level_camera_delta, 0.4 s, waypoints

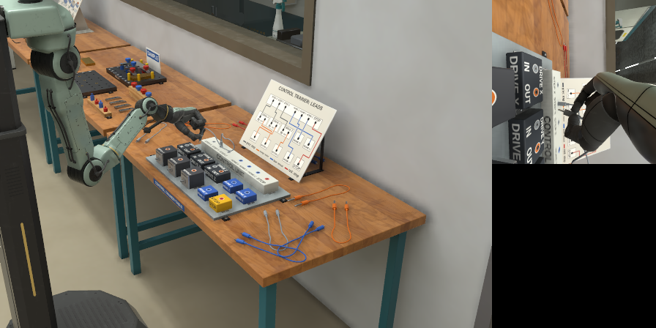R -162 959 2200, 72 66 -20, 38 -15 91, 0, tips 23 43 129, 25 66 131, 8 55 75, -14 52 67. Base. Camera 1078, 0 44 90, 100 -1 0

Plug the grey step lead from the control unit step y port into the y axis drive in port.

R499500482481488486501t501508496i501492495m500500500r500500500 B500500500
